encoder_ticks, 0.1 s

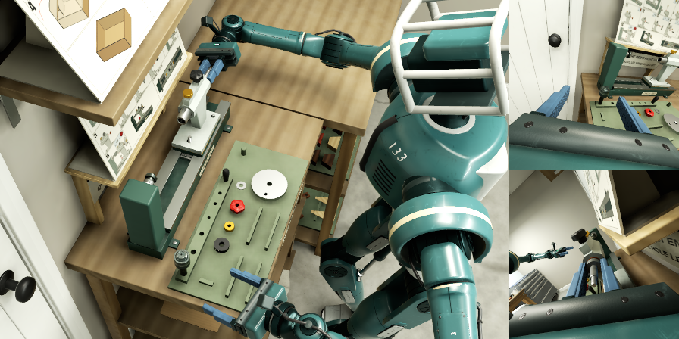R joints 32 48 -15 61 138 -85 111, 530 -331 211, 29 96 1, 90 -27 -33, 25. L joints -30 80 4 131 -16 -10 -97, 445 257 196, 83 -49 -26, -51 -86 -2, 86. Torso joints 450. Base. Camera 406 776 1324, -1 -59 -80, -100 -3 4
2409,2591,1877,2746,3623,1084,3312,25,1706,2961,2090,3536,1867,1933,947,86,450,0,0,2048

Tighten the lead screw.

2422,2616,1822,2749,3669,1100,3602,15,1701,2960,2095,3536,1867,1934,947,86,450,0,0,2048
